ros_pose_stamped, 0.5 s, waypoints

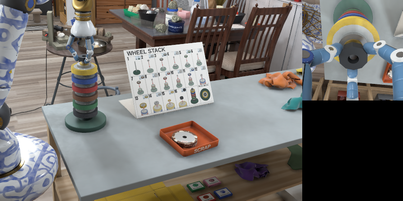R 272 382 284, -1 1 -100, 100 4 -1, 35, tips 0 -25 145, 23 13 145, -22 12 145. Base. Camera 477 -881 732, 4 90 -44, 100 -2 6
pose: {position: {x: 0.2724, y: 0.3821, z: 0.2844}, orientation: {x: -0.691, y: -0.723, z: 0.000, w: 0.005}}
gripper: {position: 0.0353}
thumb: {thumb_x: 0.0000, thumb_y: -0.0252, thumb_z: 0.1455}
index: {index_x: 0.0235, index_y: 0.0134, index_z: 0.1455}
middle: {middle_x: -0.0216, middle_y: 0.0119, middle_z: 0.1453}
base: {forward: 0.0000, left: 0.0000, turn_left: 0.000}

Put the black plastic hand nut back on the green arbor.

pose: {position: {x: 0.2710, y: 0.3850, z: 0.2830}, orientation: {x: -0.968, y: -0.252, z: 0.004, w: 0.005}}
gripper: {position: 0.0206}
thumb: {thumb_x: 0.0010, thumb_y: -0.0087, thumb_z: 0.1383}
index: {index_x: 0.0000, index_y: 0.0008, index_z: 0.1336}
middle: {middle_x: -0.0018, middle_y: 0.0019, middle_z: 0.1354}
base: {forward: 0.0000, left: 0.0001, turn_left: 0.000}
